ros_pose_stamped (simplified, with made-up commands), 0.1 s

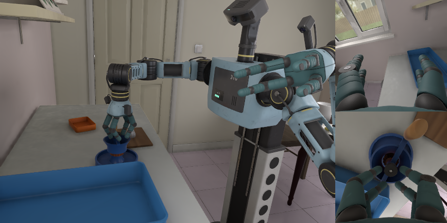R 530 -56 127, 0 0 -100, -94 -33 0, 35, tips 19 -26 131, 19 25 131, -19 16 128, -19 -17 128. L 413 439 423, 97 0 -22, -6 -96 -26, 112, tips 19 66 131, 19 -66 131, -19 -66 131, -19 66 131. Base. Camera 757 735 495, -44 -84 -31, -90 44 7
right_pose: {position: {x: 0.5302, y: -0.0559, z: 0.1273}, orientation: {x: -0.815, y: 0.579, z: 0.002, w: 0.001}}
right_gripper: {position: 0.0347}
right_thumb: {thumb_x: 0.0192, thumb_y: -0.0258, thumb_z: 0.1306}
right_index: {index_x: 0.0186, index_y: 0.0251, index_z: 0.1310}
right_middle: {middle_x: -0.0186, middle_y: 0.0160, middle_z: 0.1283}
right_ring: {ring_x: -0.0186, ring_y: -0.0168, ring_z: 0.1284}
left_pose: {position: {x: 0.4133, y: 0.4388, z: 0.4234}, orientation: {x: -0.775, y: 0.104, z: -0.618, w: 0.084}}
left_gripper: {position: 0.1117}
left_thumb: {thumb_x: 0.0186, thumb_y: 0.0661, thumb_z: 0.1310}
left_index: {index_x: 0.0186, index_y: -0.0661, index_z: 0.1310}
left_middle: {middle_x: -0.0186, middle_y: -0.0661, middle_z: 0.1310}
left_ring: {ring_x: -0.0186, ring_y: 0.0662, ring_z: 0.1310}
base: {forward: 0.0000, left: 0.0000, turn_left: 0.000}

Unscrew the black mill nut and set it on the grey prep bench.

right_pose: {position: {x: 0.5303, y: -0.0558, z: 0.1272}, orientation: {x: -0.814, y: 0.581, z: 0.002, w: 0.001}}
right_gripper: {position: 0.0342}
right_thumb: {thumb_x: 0.0191, thumb_y: -0.0252, thumb_z: 0.1305}
right_middle: {middle_x: -0.0186, middle_y: 0.0250, middle_z: 0.1303}
right_ring: {ring_x: -0.0186, ring_y: -0.0242, ring_z: 0.1302}
left_pose: {position: {x: 0.4134, y: 0.4392, z: 0.4232}, orientation: {x: -0.775, y: 0.104, z: -0.618, w: 0.084}}
